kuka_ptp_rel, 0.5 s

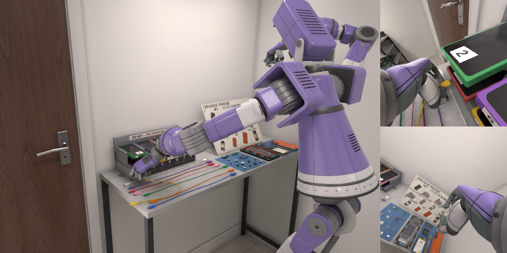R joints 17 126 27 114 112 -67 39, 399 -273 1332, 0 0 -100, 100 0 0, 11, tips 17 28 106, 17 66 108, 6 43 74, -10 40 66. L joints 62 53 -66 76 26 -73 127, 541 448 864, 33 -4 -94, -6 -100 2, 4, tips 16 -34 106, 19 -60 108, 7 -45 63, -10 -43 56. Torso joints 504. Base. Camera -479 1000 1428, 74 -61 -27, -63 -77 1

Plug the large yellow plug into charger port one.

R: PTP_REL {A1 -0.17, A2 0.09, A3 0.04, A4 -0.09, A5 0.01, A6 0.09, A7 -0.01}
R: GRIP(11.6)
L: PTP_REL {A1 0.51, A2 -1.37, A3 0.34, A4 -1.67, A5 -0.11, A6 -1.02, A7 0.77}
L: GRIP(0.0)
L: SET_thumb({thumb_x -0.1, thumb_y -1.2, thumb_z -0.1})
